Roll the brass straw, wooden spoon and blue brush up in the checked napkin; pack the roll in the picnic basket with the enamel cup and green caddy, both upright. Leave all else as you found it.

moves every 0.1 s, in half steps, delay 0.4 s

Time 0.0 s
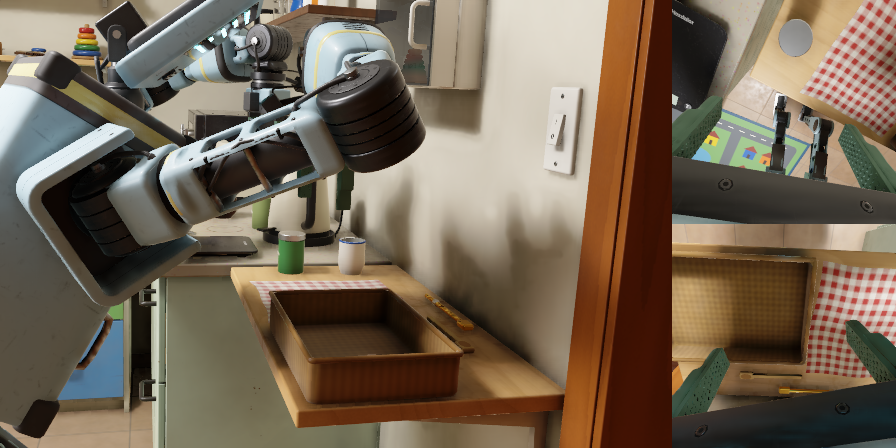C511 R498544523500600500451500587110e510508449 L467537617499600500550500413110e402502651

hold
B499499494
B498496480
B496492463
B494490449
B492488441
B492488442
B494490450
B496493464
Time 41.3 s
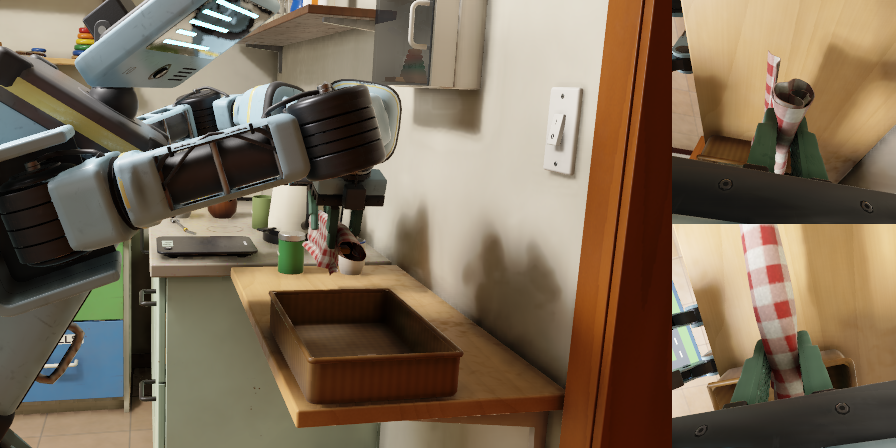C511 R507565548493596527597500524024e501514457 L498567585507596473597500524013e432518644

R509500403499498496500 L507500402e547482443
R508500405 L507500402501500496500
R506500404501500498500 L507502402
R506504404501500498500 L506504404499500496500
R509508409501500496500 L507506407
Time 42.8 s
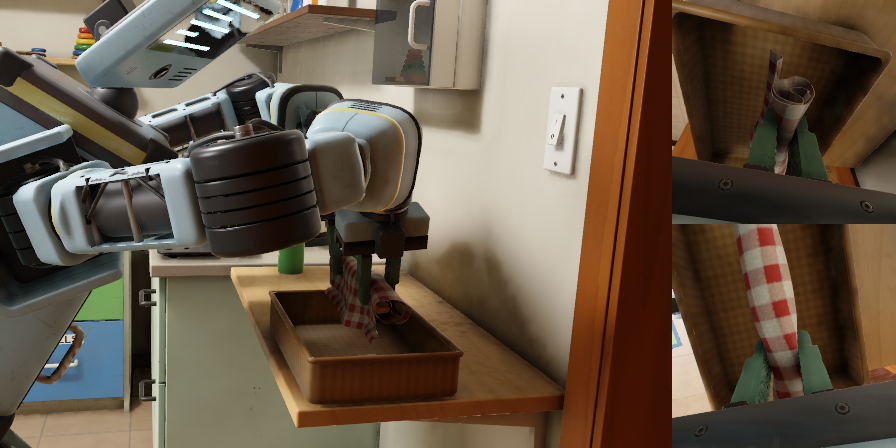C511 R518570486501596529597492525024e485524400 L508572522515596475597492525013e463510602

R500510500501500498500 L500508500501500498500
R500522500501500496500 L500522500501500496500
R498538499502500492500 L501538498502500494500
R499550498503500490500 L499550498501500490500
R492552498503500488500 L493554496502500486500
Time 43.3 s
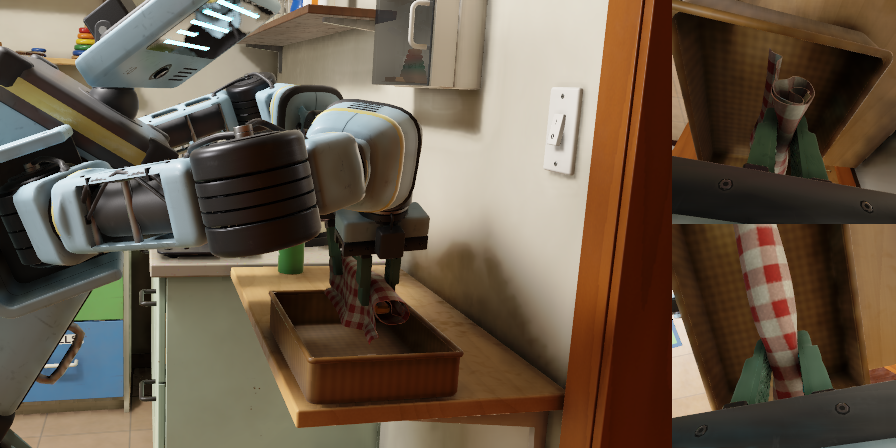C511 R518570486501596528597492525024e485524400 L508572522515596475597491525013e463510602

R488548497504500485500 L488548497504500485500
R483542495504500485500e481514478 L483540495504500485500e501492488
R477536494504500485500 L477536494504500487500e500488485
R474526495504500487500 L475528493504500487500
R476520495503500488500 L477522494504500487500
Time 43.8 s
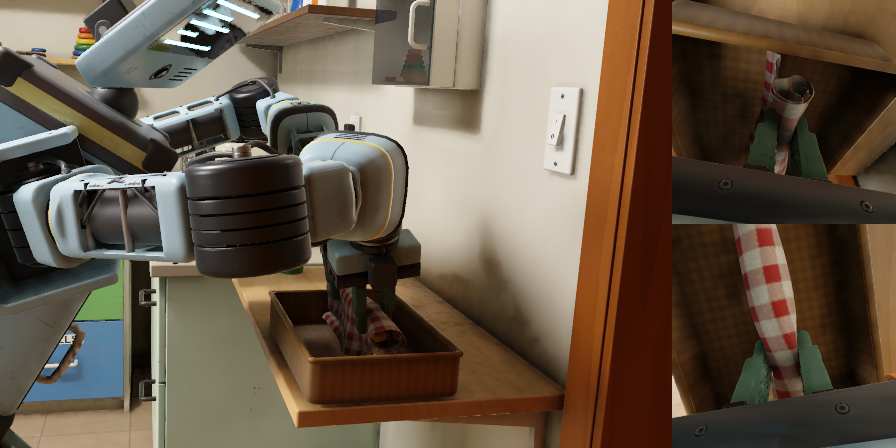C511 R517580485507595530596485525024e483528397 L507581522521595476596485524013e464512602

R482512497503500490500 L483512495501500490500
R488508499502500494500 L488508497
R494504498 L496504499501500498500
hold
hold
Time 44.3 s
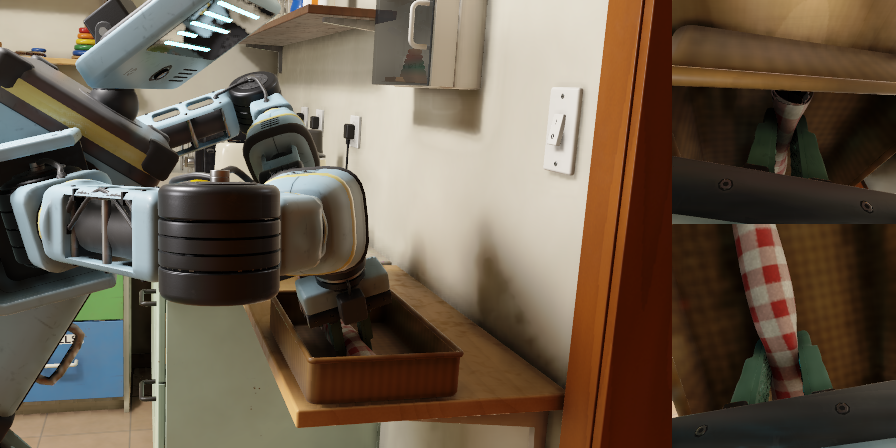C511 R511590484521592534592470524024e478533391 L501592520535592481592470523013e464510599

hold
hold
hold
hold
hold
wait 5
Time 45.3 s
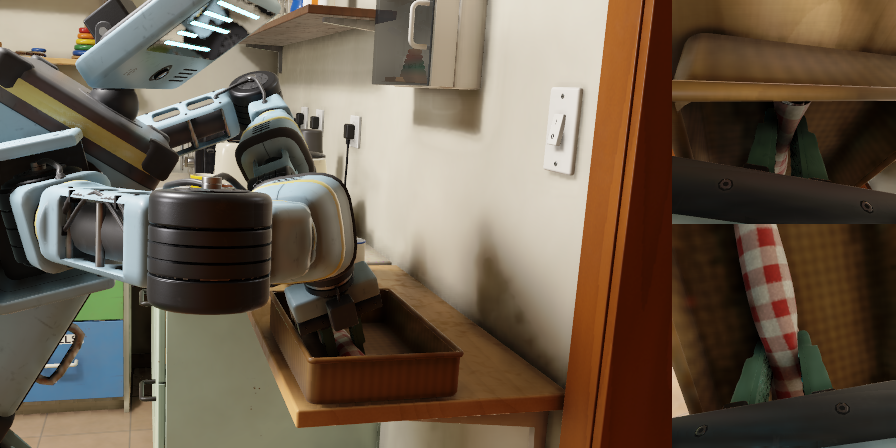C511 R509591483523591534592468524024e477534390 L500593520537591481592468523013e464510598

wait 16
R500500500500500500512 L500500500500500500519
hold
hold
hold
R500498500 L498498501
R497488495 L493488502
R493474490 L488472505
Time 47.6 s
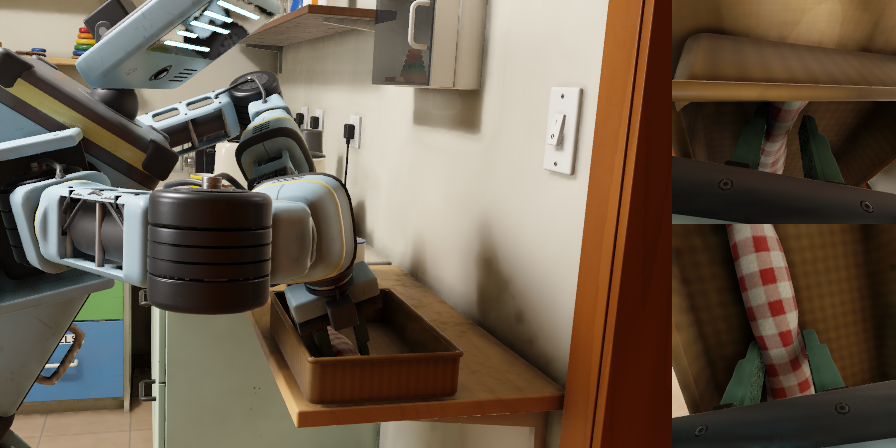C511 R509591483523591534592468524036e477534390 L500593520537591481592468523032e464510598

R488458484 L481452509
R486444477 L476440518502500501503
R485434473 L475440530502504501500e466460534
R488430470500500500500 L478446548503508503507
R493428467 L484456572507514506500
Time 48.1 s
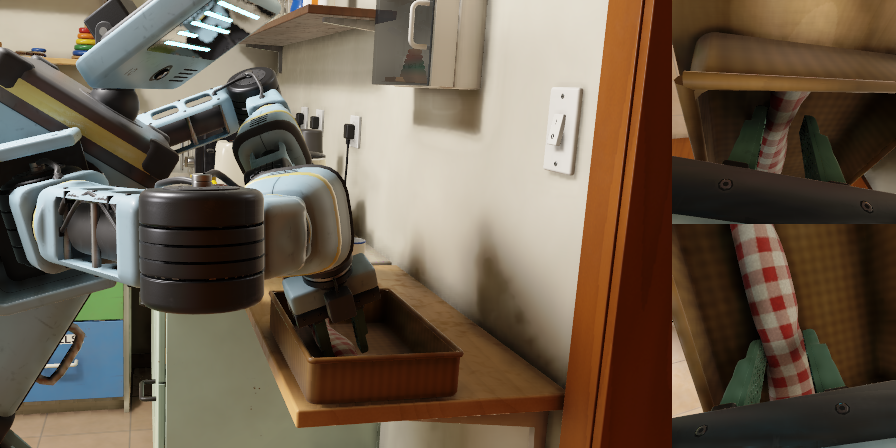C511 R509588482523591534592468524036e475533389 L498590520537591481592468523032e463508599

R497434466 L487466592510518509513
R499452473 L489474599510522509500e446506582
R500470484 L490480601510522509506
R500486494 L489488605512522510500e449534579
R501498498 L489494607512522510506e452548576
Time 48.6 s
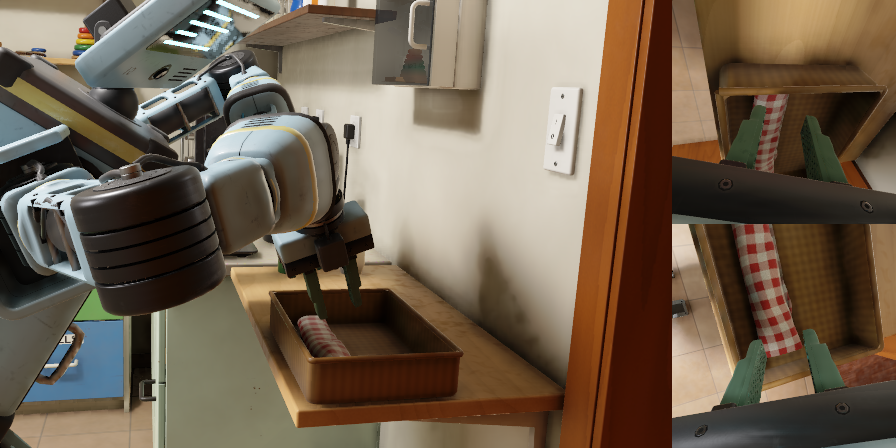C511 R505568473524591535592467523036e467531383 L492574534533593481594470515042e453500612

L491498607512522510500e449540565
L489500607512522510506e443528555
Re498494499 L489502607512522510500e443524548
L491500607510520507506e445522541
L489502607510520507500e449522534
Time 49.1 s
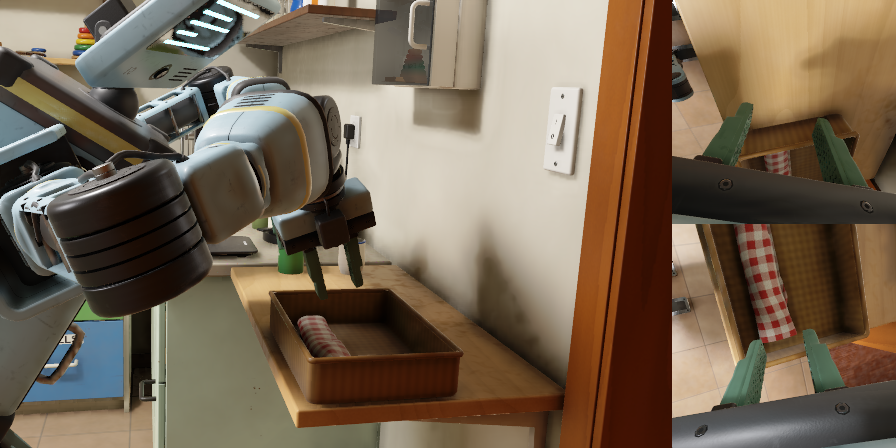C511 R505562470523591535592467523036e464530381 L488570563521597485597478492057e438507635

L488504609512522510505e453520528
R500500500 L489506607512522510500
L491508606512522510506
L491510606512522510500
L490510595510520507500
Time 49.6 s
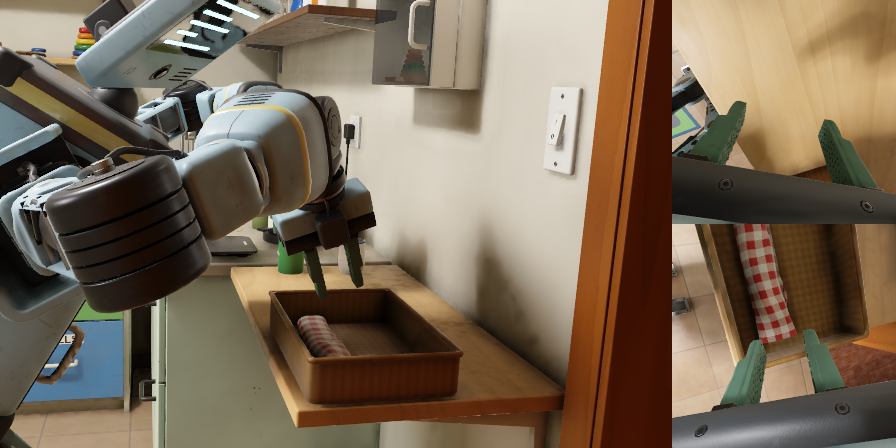C511 R505563470523591535592467523036e464529381 L485570590511599490595486473069e423515647

L493508569507514504500
L496504543505508504500e489500503
L499502518
L501500502502502501503
hold
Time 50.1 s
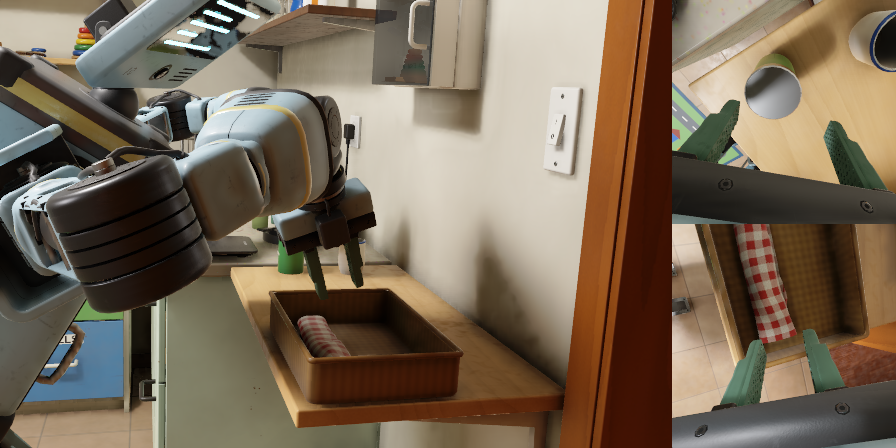C511 R505563470523591535592467523036e464529381 L482573620501600498587498451080e412521653

L500500500
hold
hold
L499512498
L497528495
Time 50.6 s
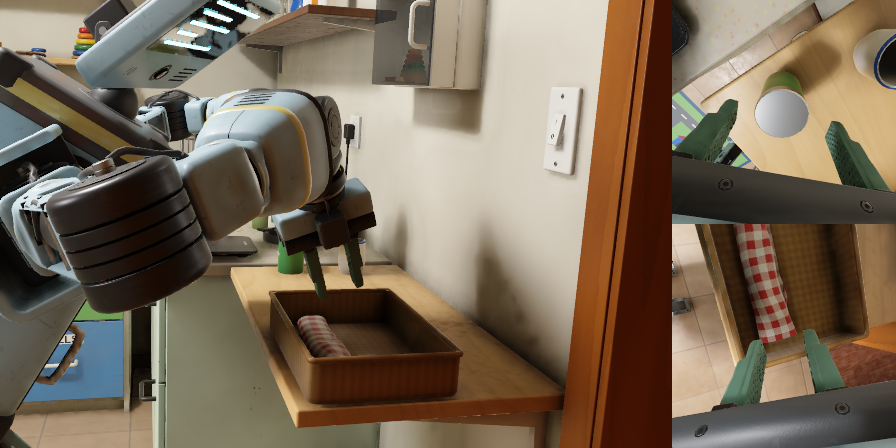C511 R505563470523591535592467523036e464529381 L481573624500600500586500449083e411521653

L497544495
L499552496
L499546498
L499530498
L500514500
hold
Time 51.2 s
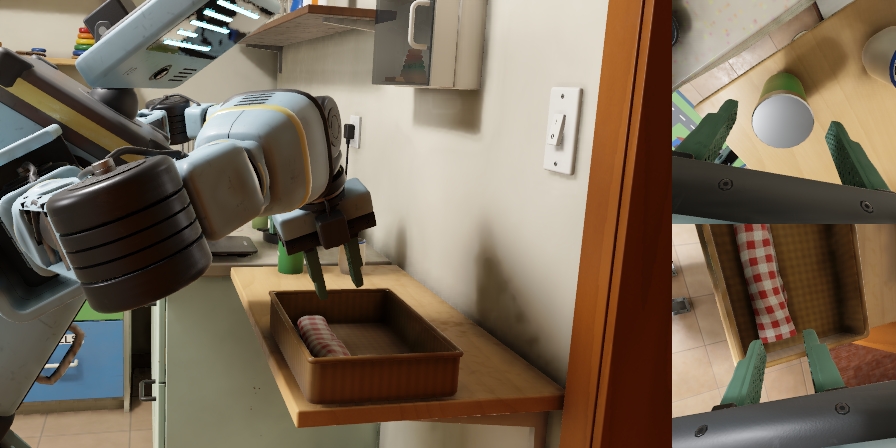C511 R505563470523591535592467523036e464529381 L481580623500600500586500449083e411523654

L500502500
L500500500500498500496
L500500500
L500500500500500500496
hold
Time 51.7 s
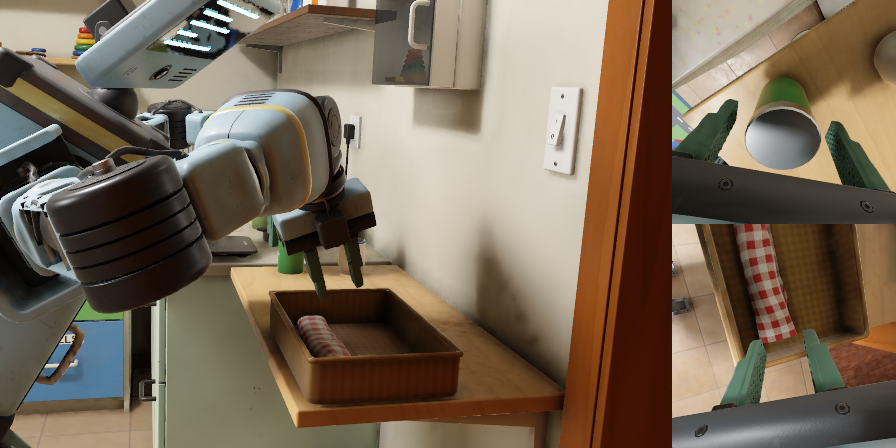C511 R505563470523591535592467523036e464529381 L481586623500600500586500449083e411526654

L500500500500500500496
hold
L500500500500500500496
hold
L500500500500500500496
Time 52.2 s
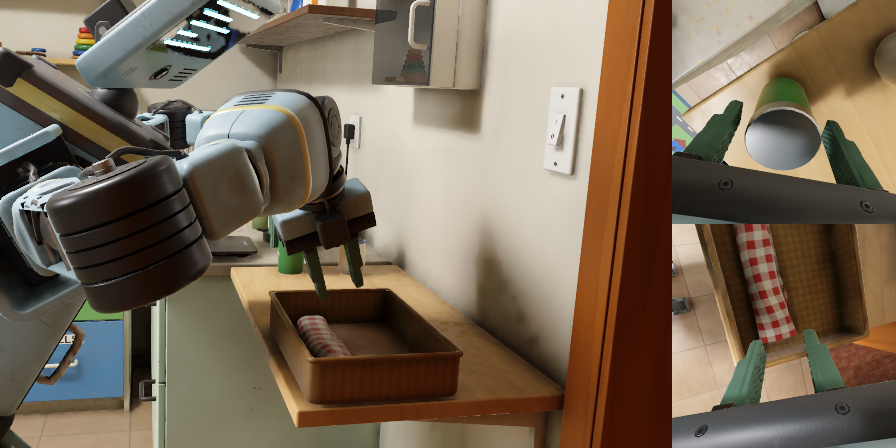C511 R505563470523591535592467523036e464529381 L481586623500600500586500449071e411526654

hold
L500500500500500500496
hold
L500500500500500500496
hold
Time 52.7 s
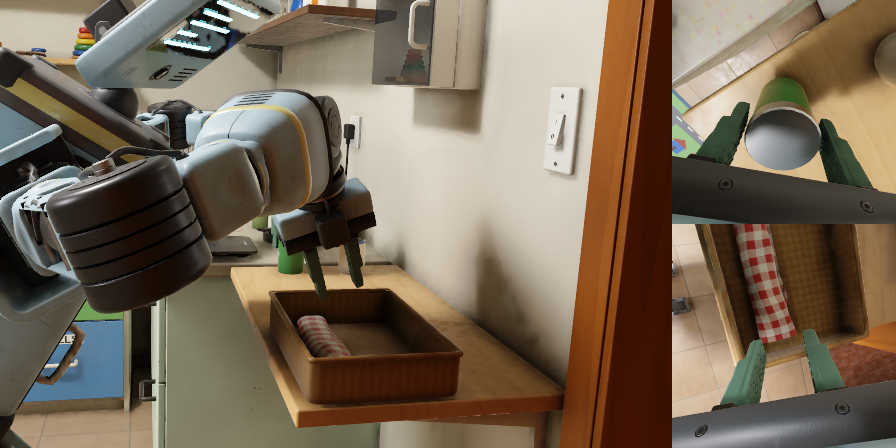C511 R505563470523591535592467523036e464529381 L481586623500600500586500449063e411526654

L500500500500500500496
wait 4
Le499510502
Le501526504
Le501528504
Le503528503
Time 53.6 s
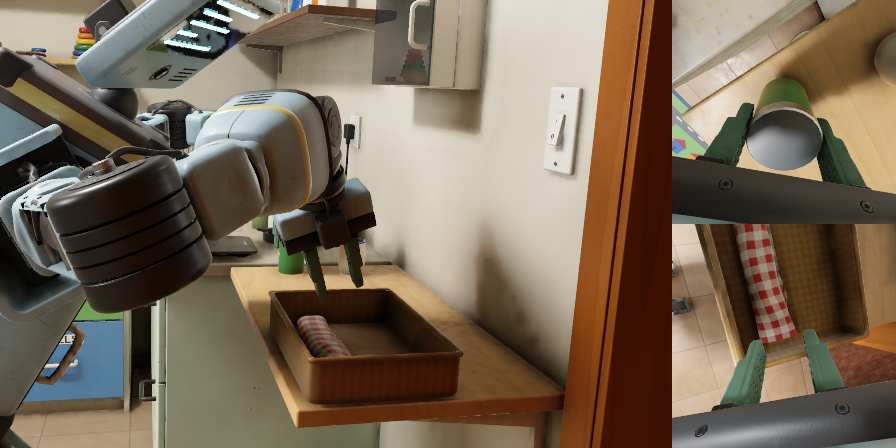C511 R505563470523591535592467523036e464529381 L481586623500600500586500449055e411526654

Le503526503
Re500500500 Le501524502
L500496500e502520501
L500486500
L501474498
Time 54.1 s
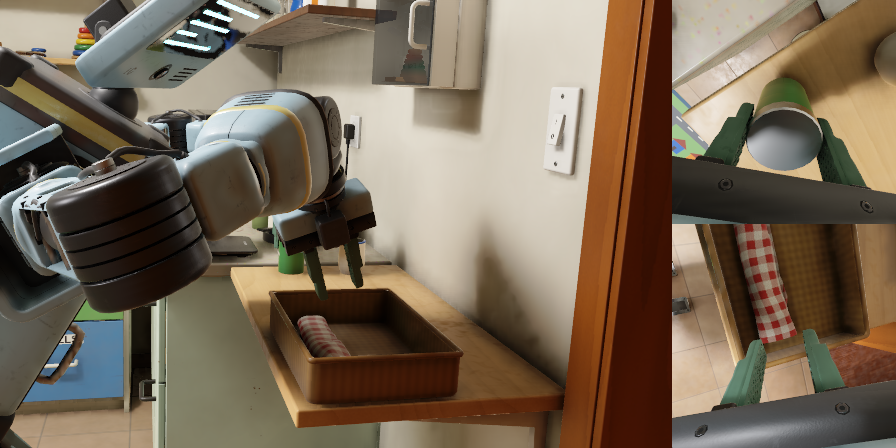C511 R505563470523591535592468523036e464529381 L481586623500600500586500449055e411532655

L503458488
L507452475
L515462452
L523474432
L527484418
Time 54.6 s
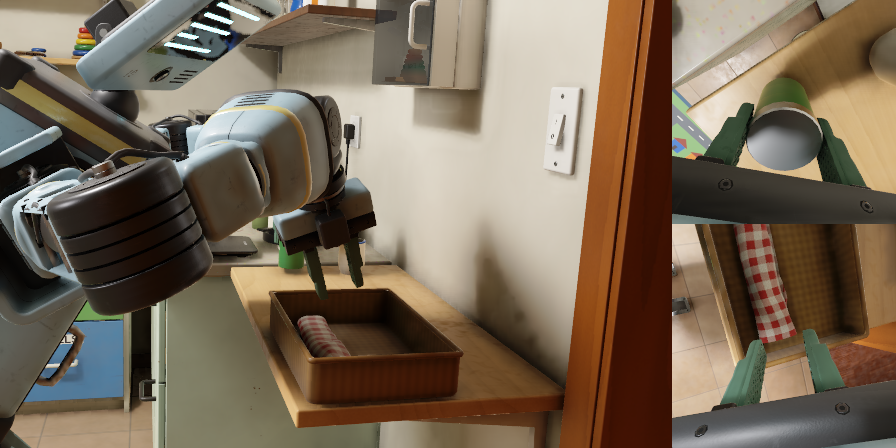C511 R505563470523591534592467523036e464530381 L481582622500600500586500449055e412535655

L529488412
L527488410e566484464
L527488410498500499500e566480458
L530490409e565480454
L529490411
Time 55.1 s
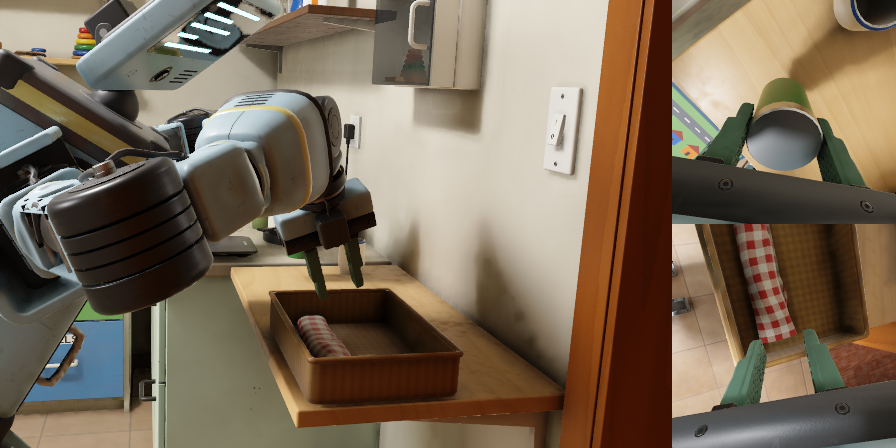C511 R505563470523591534592468523036e464530381 L486574606500600501586501449055e424531651

L529486411
L527488410
L527488410
L529488411
L529488411
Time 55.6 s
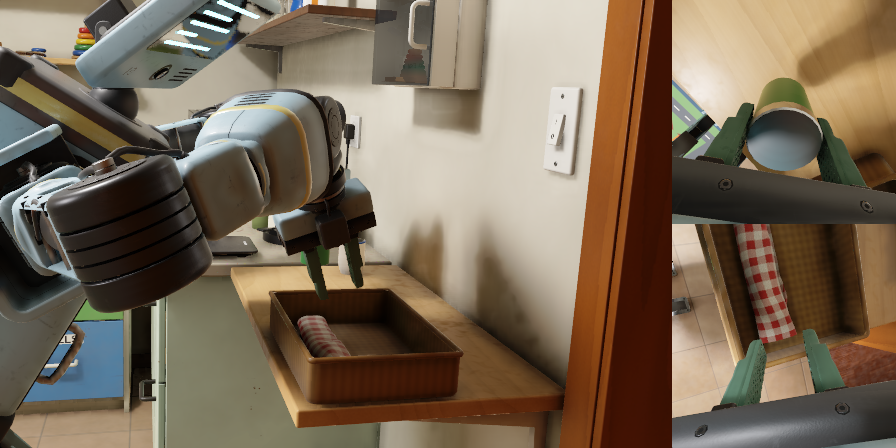C511 R505563470523591534592468523036e464529381 L495571581500600500586500450055e442526639

L529488412e543484427
L527490412e541484422
L527492410e538488417
L529496411e534496416
L529500412e528496414
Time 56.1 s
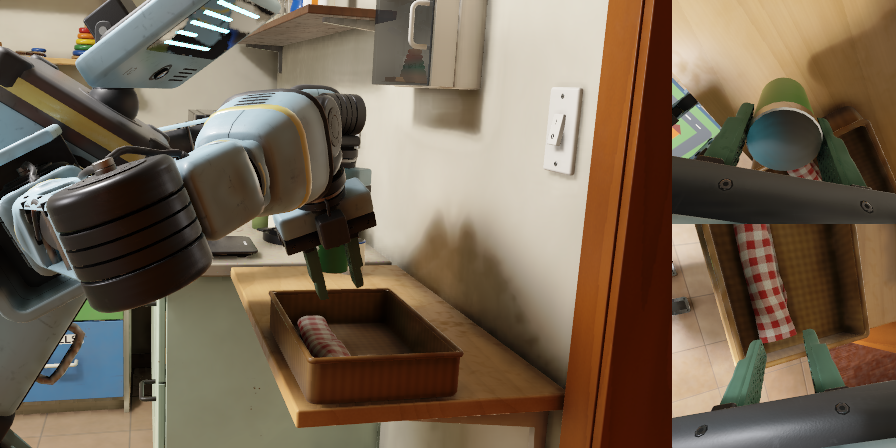C511 R505563470523591534592468523036e464529381 L503568556500600501586500450055e458523620

L527500412498502499500
L527500412
L526502414500500500500
L524508422
L519524441
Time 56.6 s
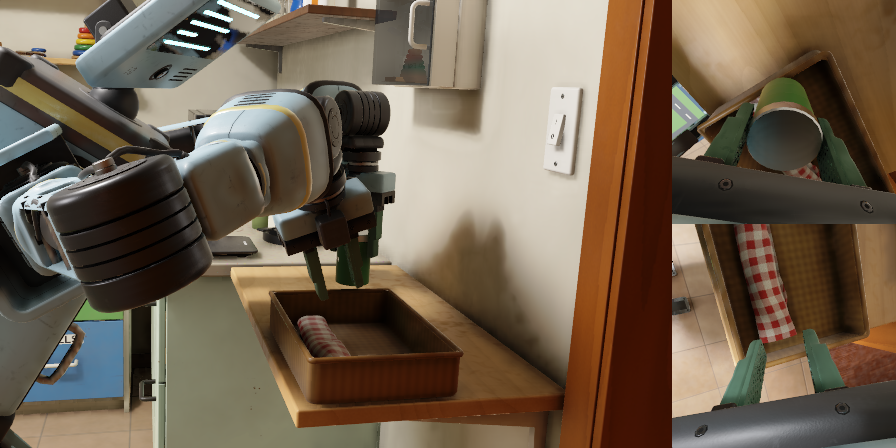C511 R505563470523591534592468523036e464529381 L511566532500600501586500449055e468521597

L515542463
L507556483498500499500
L501560496
L501552502
L500540500
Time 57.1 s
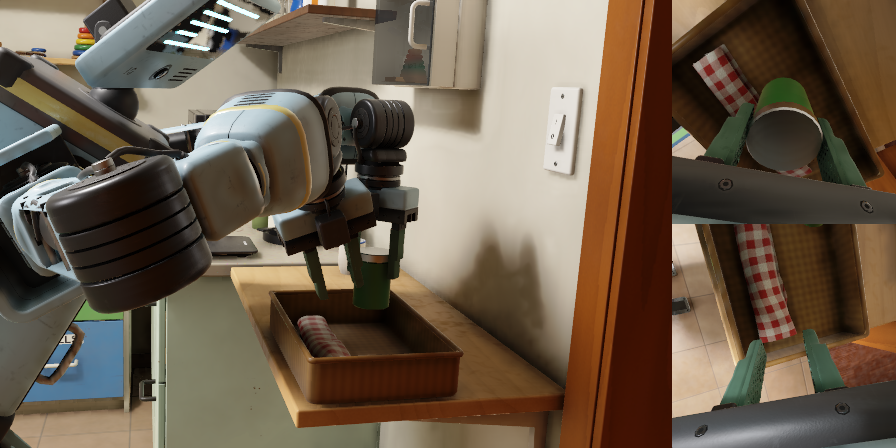C511 R505563470523591535592467523036e464529381 L518570511500600501586500449055e472522573

L500524500
L500512500
hold
hold
L499502502500500500511
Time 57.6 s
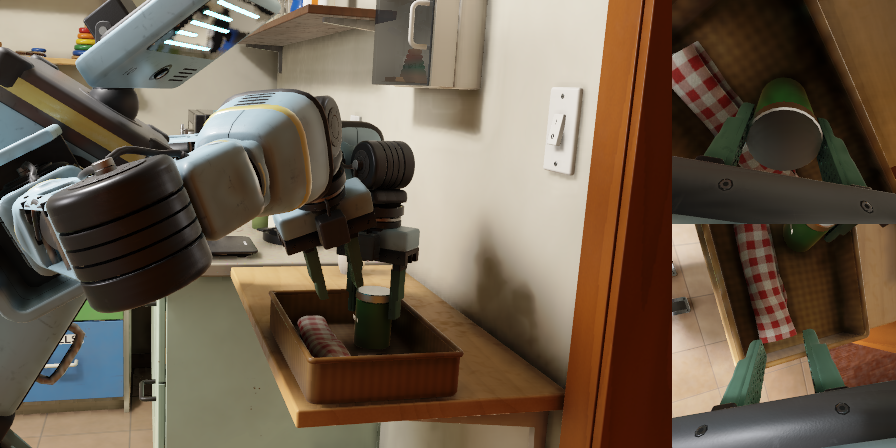C511 R505563470523591535592467523036e464529381 L518584510500600500586500449055e473530572

hold
hold
hold
hold
L501490498
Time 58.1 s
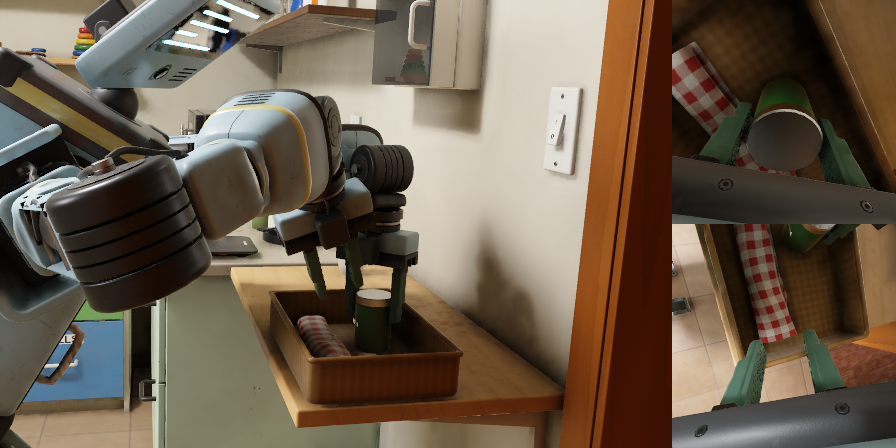C511 R505563470523591535592467523036e464529381 L518585510500600500586500449066e473531572

L500478500
L499462504
L499448510
L500452531500498500500
L499468556500496500503
L498484581500494500500
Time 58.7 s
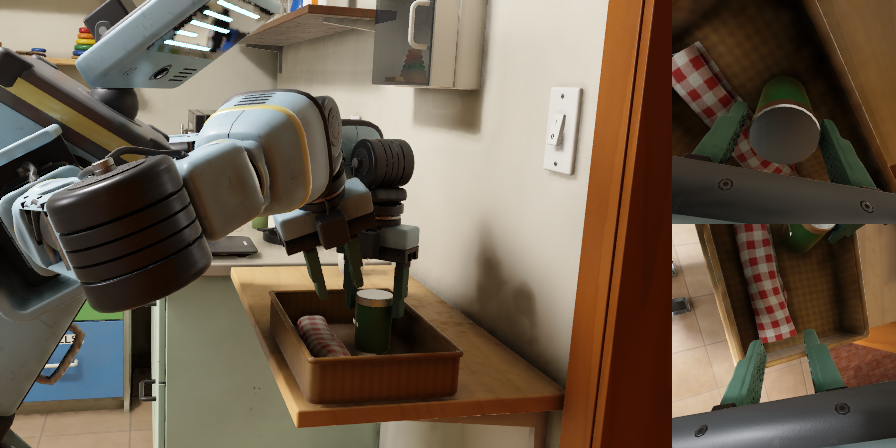C511 R505563470523591535592467523036e464529381 L518582510500600500586500449066e473530572

L496496596500494500500
L496502603500494500500
L496504605499492502503
L496504605501492502500e475500582
L498502605502494501500e470494579
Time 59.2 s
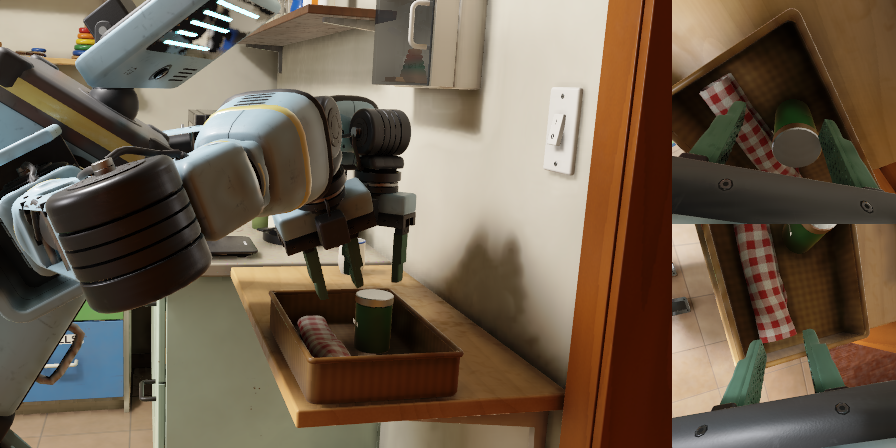C511 R505563470523591535592467523036e464529381 L518572525501600500588499452069e472524583

L498502603500494500500
L496504603500494500503
L496506605502494501500
L498502605500492500500
L496504605500492500500
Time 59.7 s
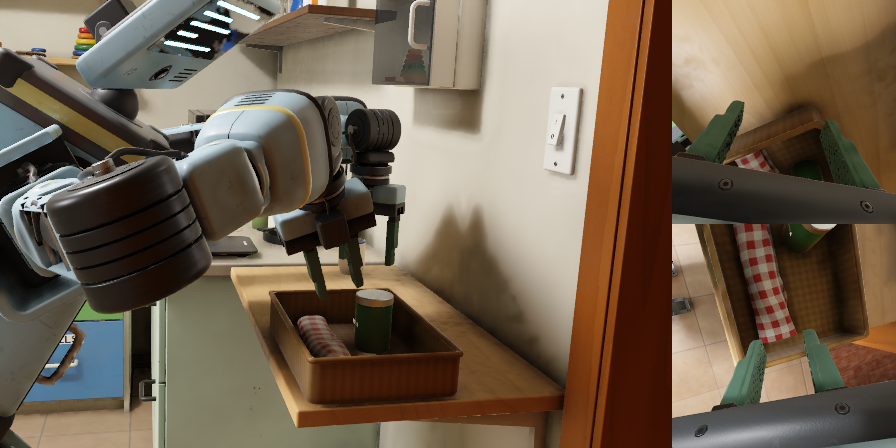C511 R505562470523591535592467523036e464529381 L516573554500600500591500458072e465525608

L496504605500494500503
L498502605502494501500
L498502605502494501500e459502543
L496504603500494500500e460500539
L496504603500492500503
